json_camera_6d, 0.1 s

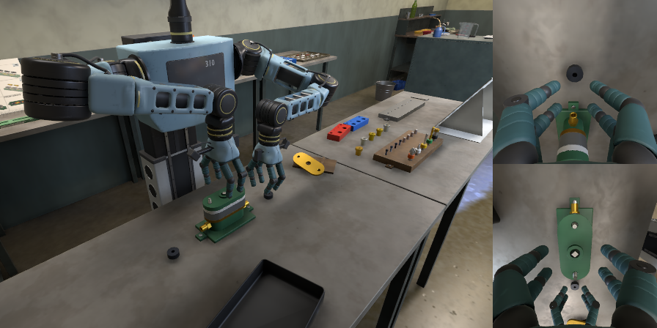R -60 51 771, 2 87 49, -68 -35 64, 70, tips 18 -43 131, 19 43 131, -19 43 131, -19 -43 131. L 55 61 895, -6 91 42, 69 34 -64, 39, tips 19 28 131, 19 -27 131, -19 -27 131, -19 27 131. Base. Camera 554, -2 -87 -49
{"right": {"position": [-0.060, 0.051, 0.771], "rotation": [-0.731, 0.345, -0.588, -0.682, -0.349, 0.643], "gripper": 0.070, "thumb": [0.018, -0.043, 0.131], "index": [0.019, 0.043, 0.131], "middle": [-0.019, 0.043, 0.131], "ring": [-0.019, -0.043, 0.131]}, "left": {"position": [0.055, 0.061, 0.895], "rotation": [0.724, -0.248, 0.643, 0.687, 0.343, -0.641], "gripper": 0.039, "thumb": [0.019, 0.028, 0.131], "index": [0.019, -0.027, 0.131], "middle": [-0.019, -0.027, 0.131], "ring": [-0.019, 0.027, 0.131]}, "base": [0.000, 0.000, 0.000]}

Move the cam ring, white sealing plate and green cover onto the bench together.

{"right": {"position": [-0.060, 0.054, 0.773], "rotation": [-0.731, 0.344, -0.589, -0.682, -0.349, 0.643], "gripper": 0.070, "thumb": [0.018, -0.044, 0.131], "index": [0.019, 0.043, 0.131], "middle": [-0.019, 0.043, 0.131], "ring": [-0.019, -0.043, 0.131]}, "left": {"position": [0.054, 0.061, 0.895], "rotation": [0.724, -0.248, 0.643, 0.687, 0.343, -0.641], "gripper": 0.039, "thumb": [0.019, 0.028, 0.131], "index": [0.019, -0.028, 0.131], "middle": [-0.019, -0.027, 0.131], "ring": [-0.019, 0.026, 0.131]}, "base": [0.000, 0.000, 0.000]}
